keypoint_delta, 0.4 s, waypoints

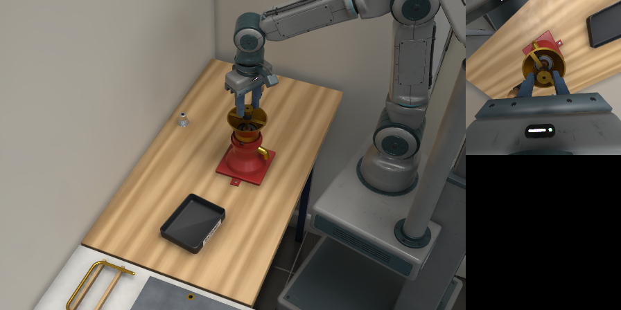R 40 986 1093, 0 100 0, -78 0 -63, 39. Camera 1194, 0 73 69, 100 0 0

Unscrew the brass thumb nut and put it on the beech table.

R499501499512500451489500550
